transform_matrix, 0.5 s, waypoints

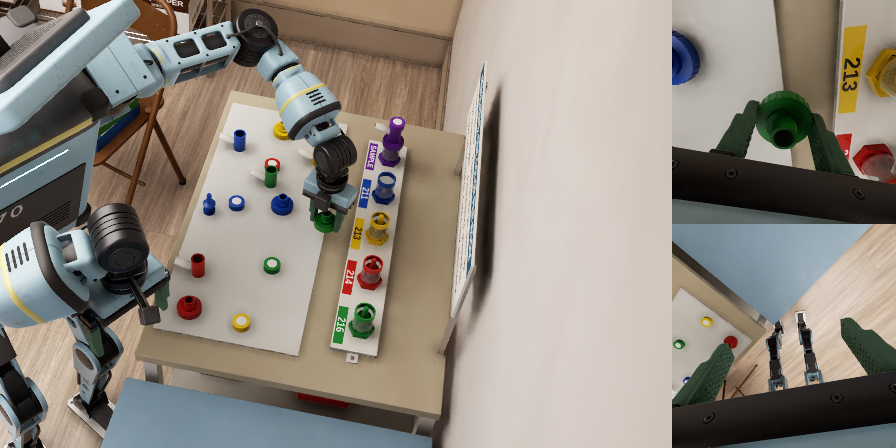R 495 -62 426, 0 0 -100, 0 -100 0, 110. L 367 561 61, 2 -2 -100, 97 25 2, 50. Base. Camera 1117 -453 1534, -38 53 -76, 73 68 11
right matrix: 1.000 0.000 0.000 0.495 0.000 -1.000 0.000 -0.062 0.000 0.000 -1.000 0.426; gripper: 0.110
left matrix: -0.254 0.967 0.022 0.367 0.967 0.255 -0.016 0.561 -0.021 0.018 -1.000 0.061; gripper: 0.050
base: 0.000 0.000 0.000

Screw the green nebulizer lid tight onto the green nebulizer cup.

left matrix: -0.720 0.690 0.079 0.534 0.689 0.724 -0.045 0.469 -0.088 0.022 -0.996 0.119; gripper: 0.045
